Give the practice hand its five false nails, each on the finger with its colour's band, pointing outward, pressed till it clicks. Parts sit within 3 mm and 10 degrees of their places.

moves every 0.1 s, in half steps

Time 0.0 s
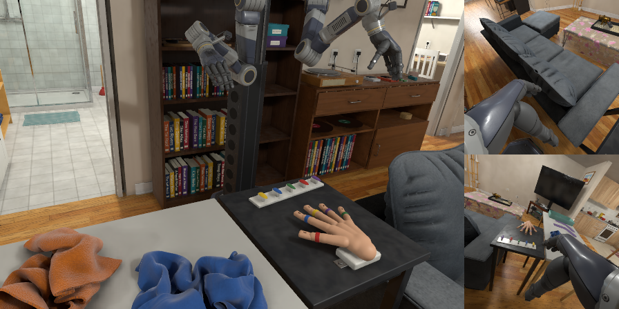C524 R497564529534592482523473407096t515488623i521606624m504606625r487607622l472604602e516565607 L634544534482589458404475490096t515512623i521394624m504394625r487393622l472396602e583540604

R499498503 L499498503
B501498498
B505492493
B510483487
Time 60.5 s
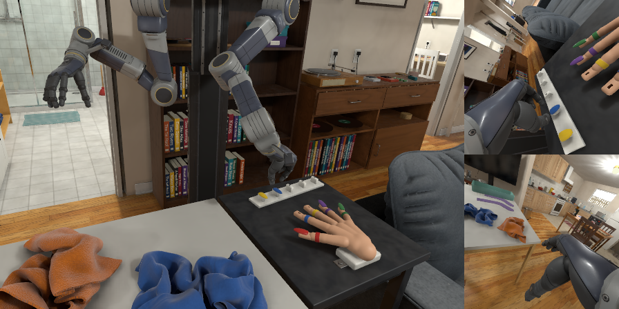C524 R388572482521592467474473407096t515488623i521606624m504606625r487607622l472604602e443573541 L538616458490597524416505446009t515470624i515436626m506456574r490460566l478461559e498546505

L503536501
L501530502500502500500t500496500i500505500
L501520502t500495500
L501510502i501506500
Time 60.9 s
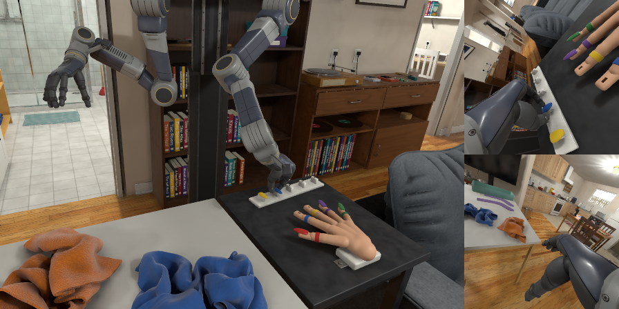C524 R388572482521592467474473407096t515488623i521606624m504606625r487607622l472604602e443573541 L538621458491597524415505447004t515467624i515439626m506456574r490460566l478461559e501548504

Li501506500
Lt501497499i501505498m500501499r500500499
Lt501496499m500501497r500500497l501500498
hold
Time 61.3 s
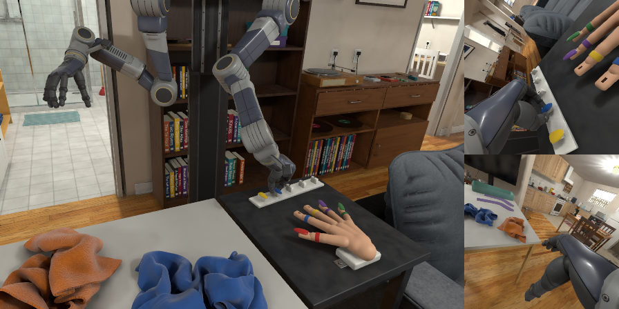C524 R388572482521592467474473407096t515488623i521606624m504606625r487607622l472604602e443573541 L538622458491597524415505447003t515467624i516441625m506457572r490460564l479461558e501548504

L501496502m500500497r500500497l500500497
L502492503m500500497r500499498
L501488502
L501486502
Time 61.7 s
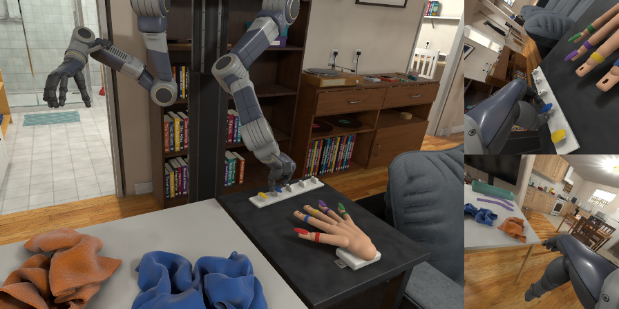C524 R388572482521592467474473407096t515488623i521606624m504606625r487607622l472604602e443573541 L538620458491597524415505447003t515467624i516441625m506457569r490459562l478461556e501548504

L501486502
L501490502e492492498
hold
L501498502
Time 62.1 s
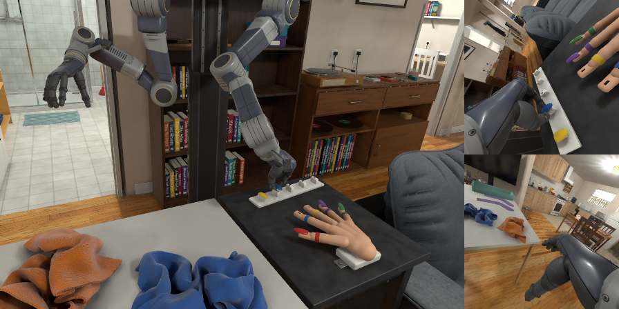C524 R388572482521592467474473407096t515488623i521606624m504606625r487607622l472604602e443573540 L538618458491597524415505447003t515467624i516441625m506457569r490459562l478461556e499547504

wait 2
L501494502500504500500
L503490501500514500500
L503484498500532500500
L501478495498548501500
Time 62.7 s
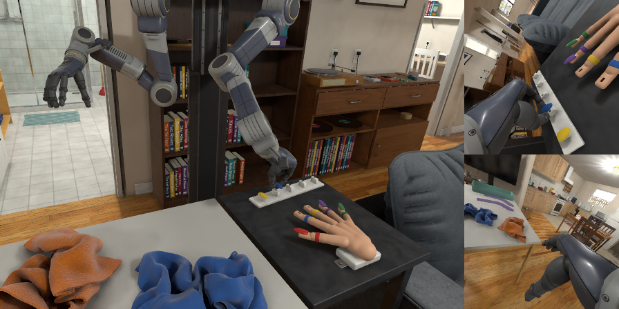C524 R388572482521592467474473407096t515488623i521606624m504606625r487607622l472604602e443573540 L539616458493597525410505458003t515467624i516441625m506457569r490459562l478461556e497548507

L504474486498566501500
L507474480499578503500e488528565
L508478474501586502500e496530568
L510482471500588500500e508536568
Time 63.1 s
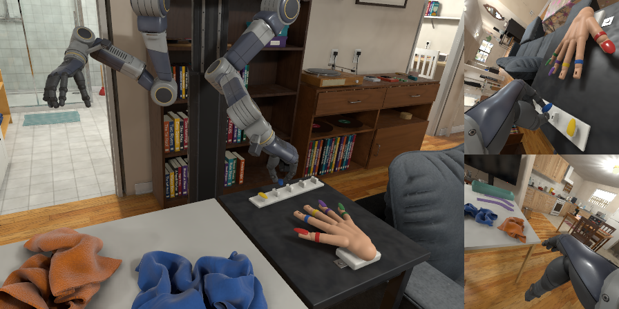C524 R388572482521592467474473407096t515488623i521606624m504606625r487607622l472604602e443573541 L540611454504597525400503504003t515467624i516441625m506457569r490459562l478461556e495554522

L511486468501590502500e520540565
L511488468501592502500e530540559
L511490468501590502500
L513492467501590502500
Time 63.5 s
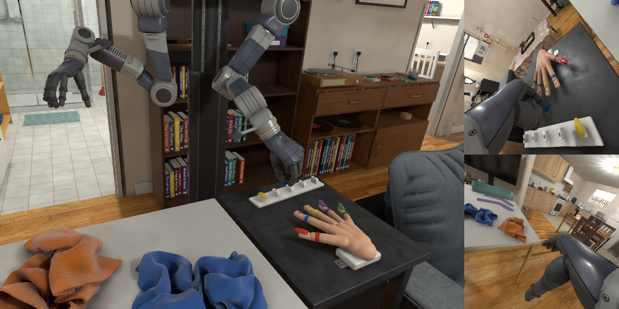C524 R388572482521592467474473407096t515488623i521606624m504606625r487607622l472604602e443573541 L543608445520597516432502573003t515467624i516441625m506457569r490459562l478461556e501563534

L514494469501592502500
L514496469501590502500
L515500470501588502500
L516502472501588502500t502495499i500503500m500500499r500500499l501499499
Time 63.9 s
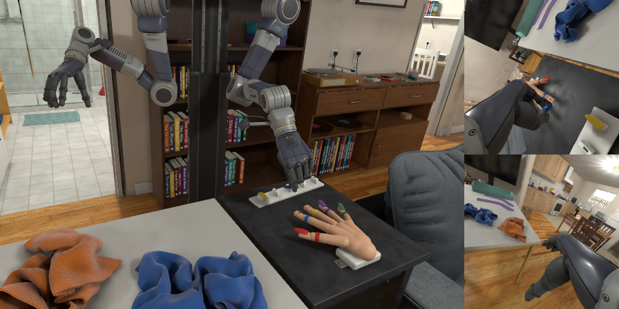C524 R388572482521592467474473407096t515488623i521606624m504606625r487607622l472604602e443573541 L545607437526597501493500600003t515467624i516441625m506457569r490459562l478461556e514569536

L514504476501586502500
L512506477501584502500e523494445
L511504479501574502500e512486435
L510502482500564500500t500497499e515484435
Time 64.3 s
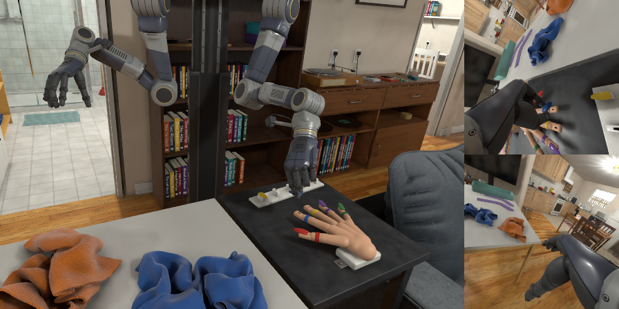C524 R388572482521592467474473407096t515488623i521606624m504606625r487607622l472604602e443573541 L548608431522597487552499585003t516466624i515440626m507457568r490459561l479460555e520569526

L509504488500550500500e515486447
L507504491498536501500
L502504496500522500500
L502504499500512500500
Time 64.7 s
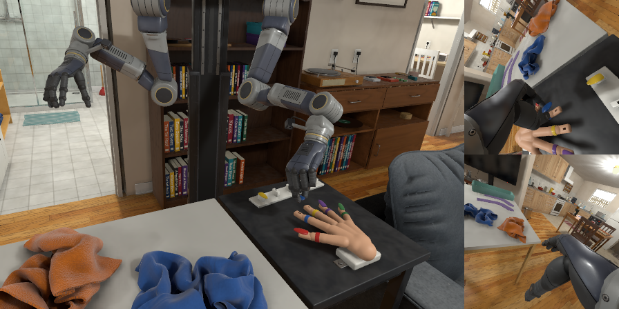C524 R388572482521592467474473407096t515488623i521606624m504606625r487607622l472604602e443573541 L549609428518597481574500568003t516466624i516440626m507457568r490459561l479460555e522567517

hold
L501502502
L501502502500500500500t499496499
L502500503
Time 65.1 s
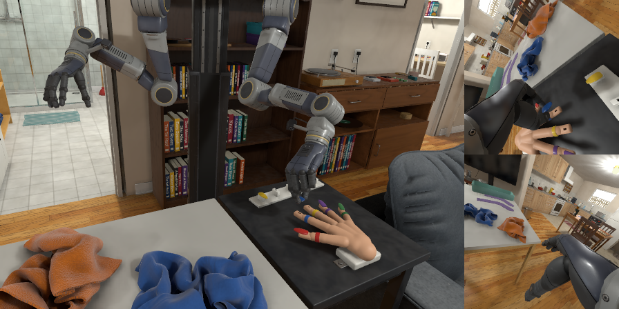C524 R388572482521592467474473407096t515488623i521606624m504606625r487607622l472604602e443573541 L549610428517597481576500565003t516466624i516440626m507457568r490459561l479460555e523566516

hold
hold
hold
L501508502499504503500
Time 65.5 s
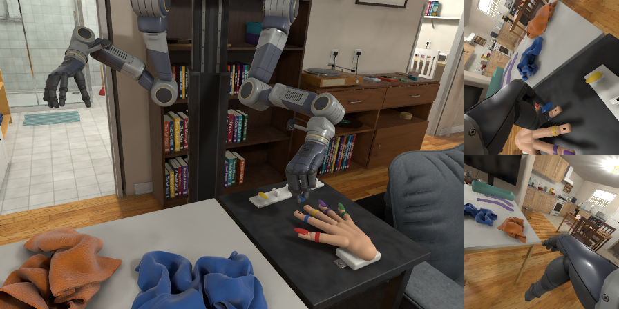C524 R388572482521592467474473407096t515488623i521606624m504606625r487607622l472604602e443573541 L549610428517597481576500565003t515466624i516440626m507457568r490459561l479460555e523566516

L502516503499510503500
L502522503498514504500
L503524501498514504500
L501522502
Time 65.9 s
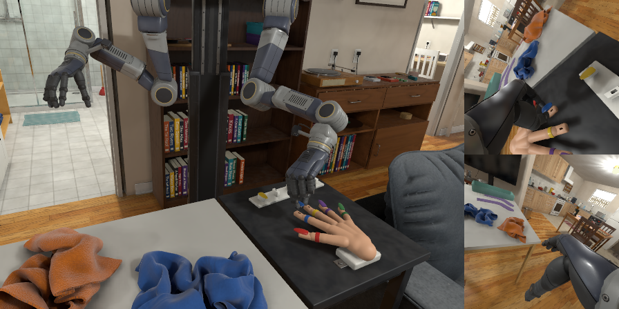C524 R388572482521592467474473407096t515488623i521606624m504606625r487607622l472604602e443573541 L549614428513597478581502558003t515466624i516440626m507457568r490459561l479460555e525566515

L501518502498504501500
L499512503
L501508502
L501506502
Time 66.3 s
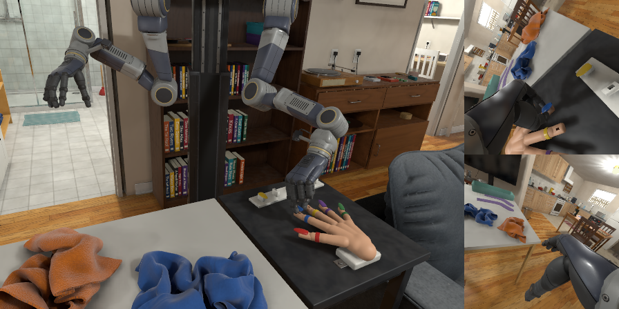C524 R388572482521592467474473407096t515488623i521606624m504606625r487607622l472604602e443573541 L549618428512597478583503556003t515466624i516440626m507457568r490459561l479460555e526566515

L501504502
L501504502
L501504502
L501504502
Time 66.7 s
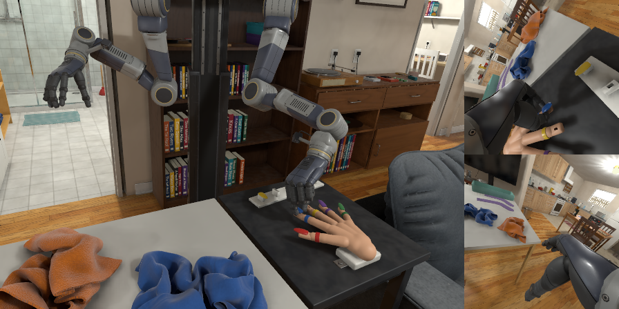C524 R388572482521592467474473407096t515488623i521606624m504606625r487607622l472604602e443573541 L549619428512597478582503556003t515466624i516440626m507457568r490459561l479460555e526566515

hold
hold
L501500502
hold
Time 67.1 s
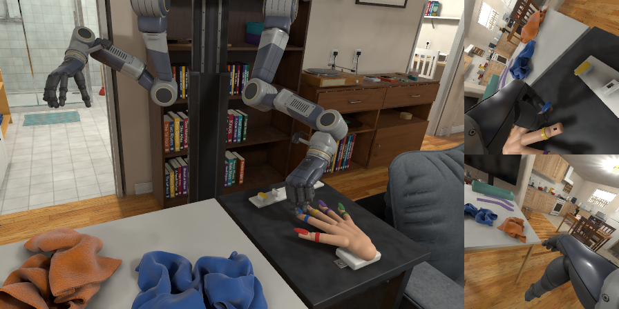C524 R388572482521592467474473407096t515488623i521606624m504606625r487607622l472604602e443573541 L549619428512597478582503556003t515466624i515440626m507457568r490459561l479460555e526566515

hold
L499496503
L501490502
L501490502
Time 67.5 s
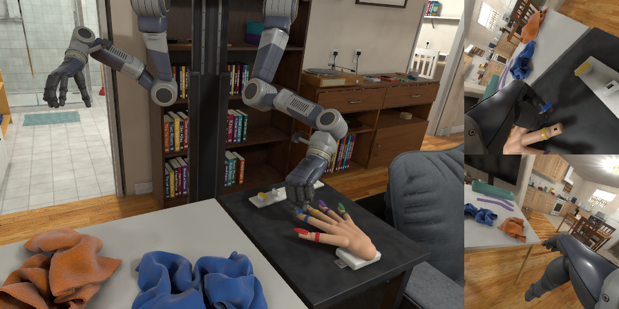C524 R388572482521592467474473407096t515488623i521606624m504606625r487607622l472604602e443573541 L549619428512597478582503556003t515466624i515440626m507457568r490459561l479460555e526566515

L501494502
hold
L501502502t500497499i501505498
L501506502
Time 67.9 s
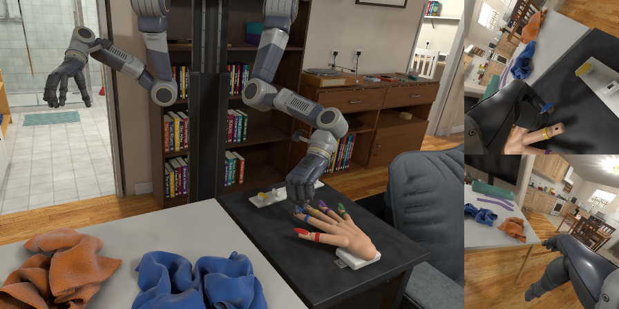C524 R388572482521592467474473407096t515488623i521606624m504606625r487607622l472604602e443573541 L549618428512597478582503556003t515466624i516440626m507457568r490459561l479460555e526566515

L501506502
hold
L499502503
hold
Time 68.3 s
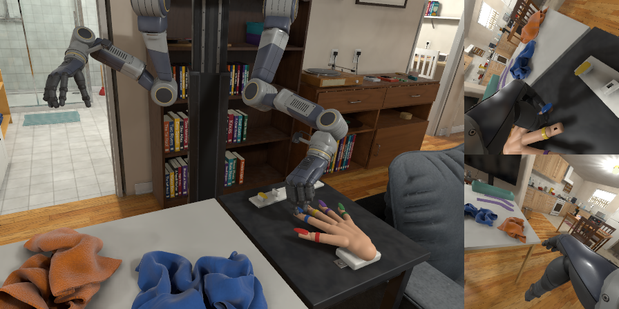C524 R388572482521592467474473407096t515488623i521606624m504606625r487607622l472604602e443573541 L549619428512597477582503557003t515467624i516441625m507457568r490459561l479460555e526566515

L501502502
L501502502
Lt501496499i500503499
hold
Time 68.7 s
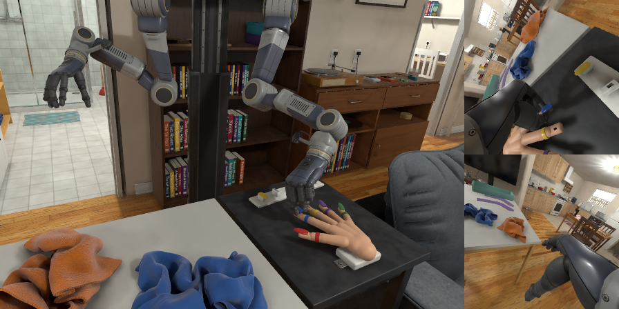C524 R388572482521592467474473407096t515488623i521606624m504606625r487607622l472604602e443573541 L549619428512597477582503557003t514467624i516441625m507457568r490459561l479460555e526566515

L501496502
L501490502
L501480502
L498472501
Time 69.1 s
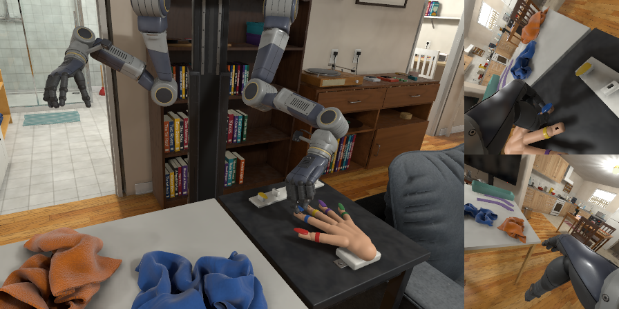C524 R388572482521592467474473407096t515488623i521606624m504606625r487607622l472604602e443573541 L549617428512597478582503557003t515467624i516441625m507457568r490459561l479460555e526566515

L498470501e491496493
L501472502e491494493
L501478502
L501484502
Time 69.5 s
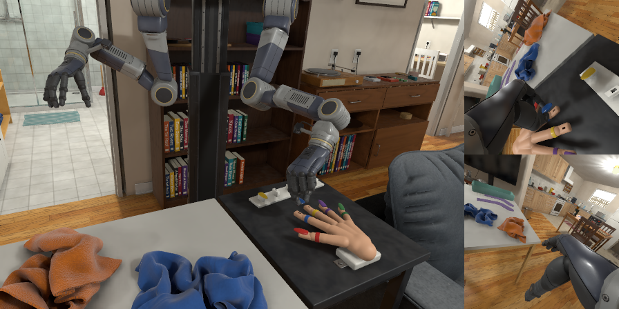C524 R388572482521592467474473407096t515488623i521606624m504606625r487607622l472604602e443573541 L549611428512597477582503557003t515467624i516441625m507457568r490459561l479460555e525566514

L501488502
L499492503
L499494503
hold
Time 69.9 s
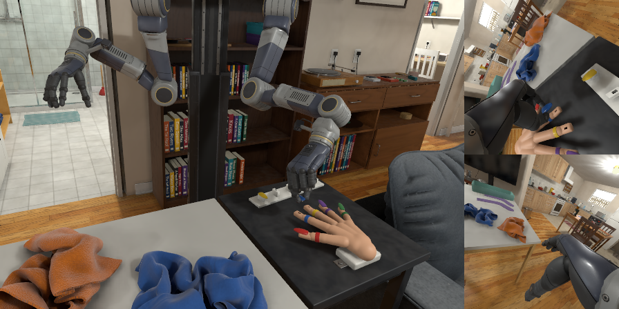C524 R388572482521592467474473407096t515488623i521606624m504606625r487607622l472604602e443573541 L549609428512597478582503556003t515467624i516441625m507457568r490459561l479460555e525565514

hold
hold
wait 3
L500508500502496499500
L500518500501492497500
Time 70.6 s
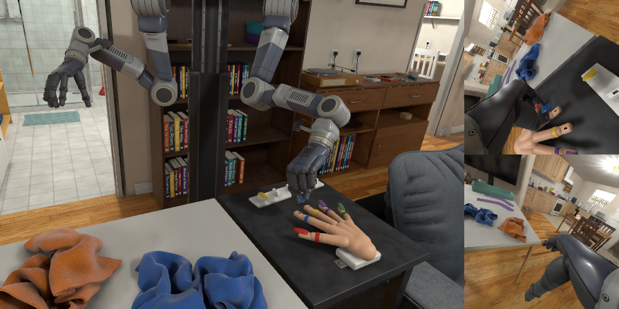C524 R388572482521592467474473407096t515488623i521606624m504606625r487607622l472604602e443573541 L549611428513597478581502558003t515467624i516441625m507457568r490459561l479460555e524565514

L498524501502490496500
L498526501502490496500
L498524501501492497500
L499520503
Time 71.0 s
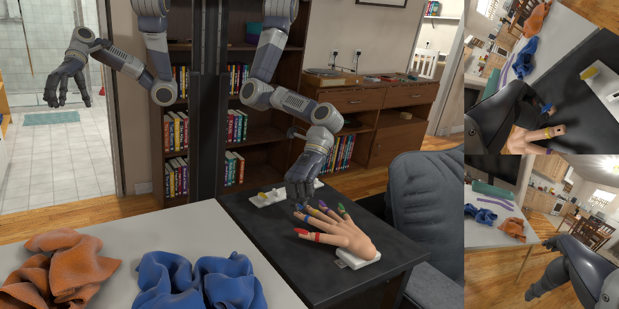C524 R388572482521592467474473407096t515488623i521606624m504606625r487607622l472604602e443573541 L549616428516597481577499563003t515467624i516441625m507457568r490459561l479460555e524567516

L501512502
L503508501
L501506502
L501504502
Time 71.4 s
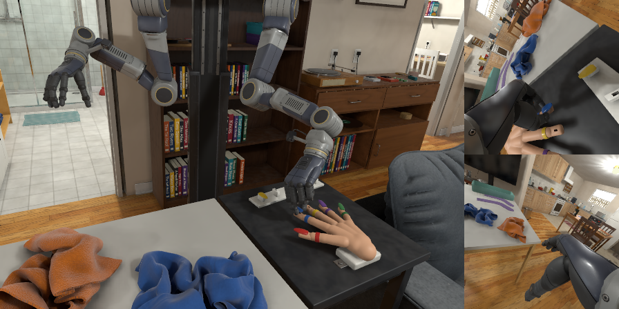C524 R388572482521592467474473407096t515488623i521606624m504606625r487607622l472604602e443573541 L549618428516597481577500563003t515467624i516441625m507457568r490459561l479460555e524567517

L501504502
L501504502
hold
L499502503
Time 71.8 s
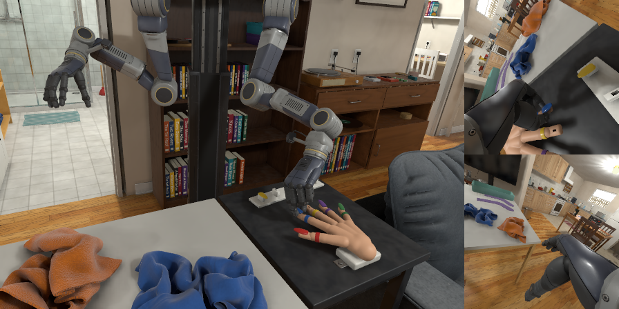C524 R388572482521592467474473407096t515488623i521606624m504606625r487607622l472604602e443573541 L549619428516597480577500563003t515467624i516441625m507457568r490459561l479460555e524567517

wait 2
L501500502
hold
Li500502500
L501500502t500499500i500501500
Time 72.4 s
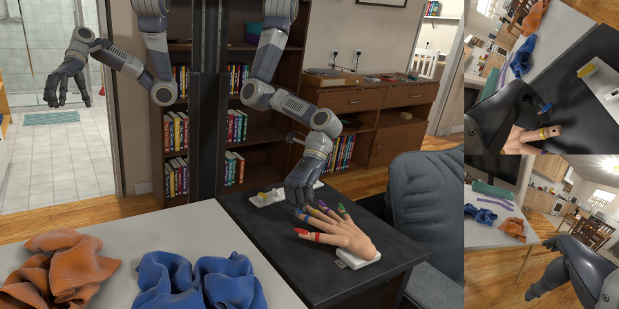C524 R388572482521592467474473407096t515488623i521606624m504606625r487607622l472604602e443573541 L549620428516597480577500563003t515467624i516441625m507457568r490459561l479460555e524567517

Lt500501500i500499500
Lt500503500i500498500
Lt500502500
L501500502
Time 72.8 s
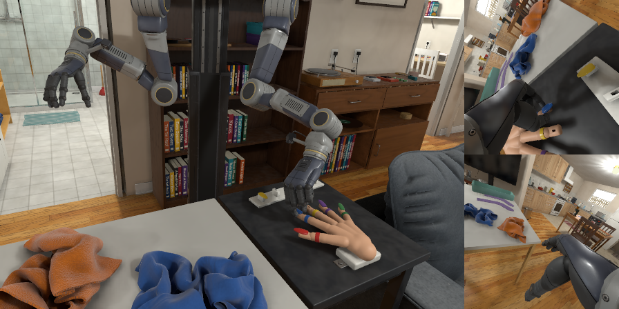C524 R388572482521592467474473407096t515488623i521606624m504606625r487607622l472604602e443573541 L549620428516597480577500563006t515469624i516439626m507457568r490459561l479460555e524567517

hold
hold
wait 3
L499492503499502503500
L500486504496502505500t500496500i500505500m500500506r500501505l500501505
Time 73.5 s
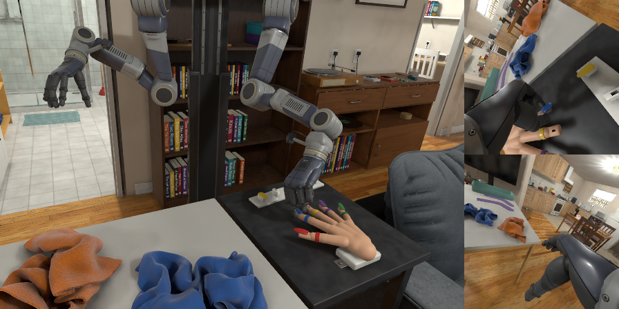C524 R388572482521592467474473407096t515488623i521606624m504606625r487607622l472604602e443573541 L549620428516597480578500563006t515469624i516438626m507457568r490459561l479460555e525567517

L502482503495502508500t500495500
L502484503497502506500t500495500i500506500
L501490502t500495500i501506500
L501496502t500496500i501506499
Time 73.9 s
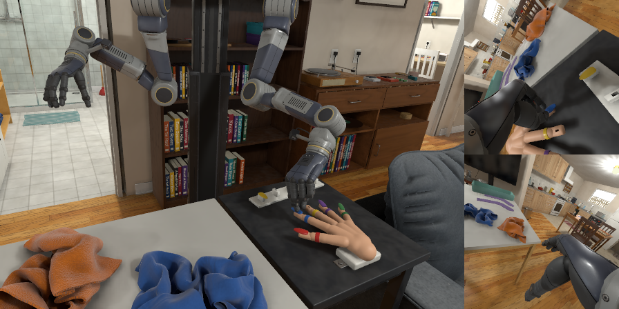C524 R388572482521592467474473407096t515488623i521606624m504606625r487607622l472604602e443573541 L549616428512597478578505562000t515464624i516445626m507457574r490460566l479461560e525567517

Lt500496500i501505499
L501500502t500496500
L499502503i500501500
L499506503t501495498i501505498m500500499r500500499l500500499
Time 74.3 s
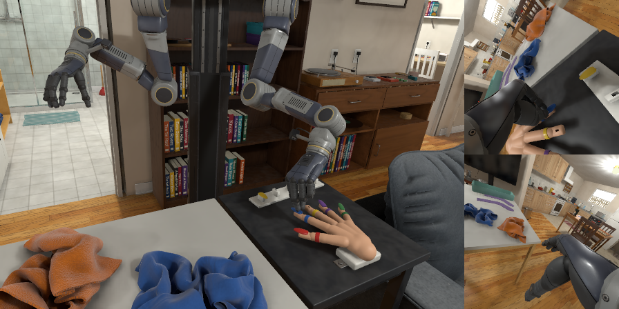C524 R388572482521592467474473407096t515488623i521606624m504606625r487607622l472604602e443573541 L549617428512597478578505562000t515460625i517448626m507457574r490460566l479461560e525567517

L501510502t501495498i501506498m500500497r500500498l500500497
L501514502i501506498r500500497
L501518502t500495499m500500497l500500497
L502526503m500500497r500499498l500499498
